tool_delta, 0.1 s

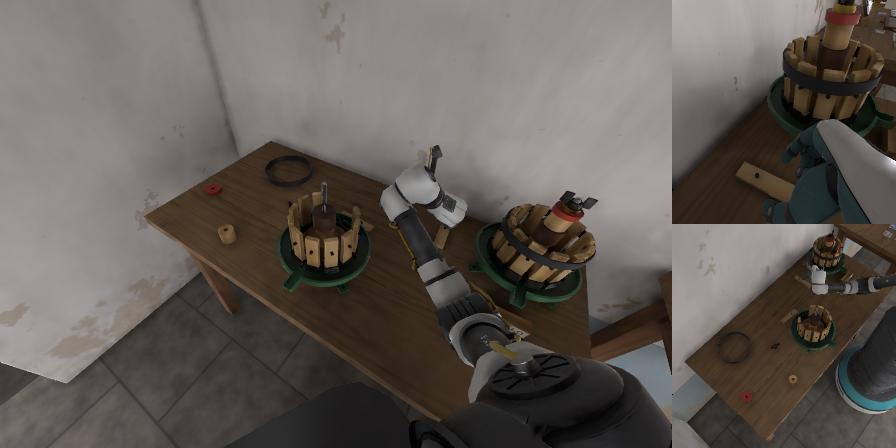R 329 512 540, 18 84 51, 92 4 -39, 29, tips 15 16 125, 15 77 125, 6 44 74, -10 41 66, -22 39 60. Base. Head -26 43. Camera 632, 2 72 69, 100 -2 0

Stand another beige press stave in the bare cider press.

R496523510489505509499t501500500m500499499r499500500l500500500 B500500500 E500500
